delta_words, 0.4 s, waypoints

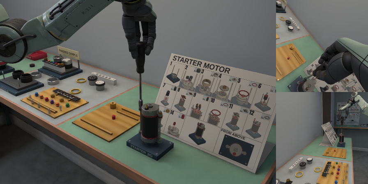R -8 250 821, 0 100 0, 31 0 95, 26, tips 18 41 148, 27 82 150, 5 90 150, -15 61 143. Base. Camera 580, 0 42 91, 100 1 0

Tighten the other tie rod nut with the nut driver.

R up 1 away 1 tipaway 0 close 6t500504500i500497500m500497500r500500500 B500500500
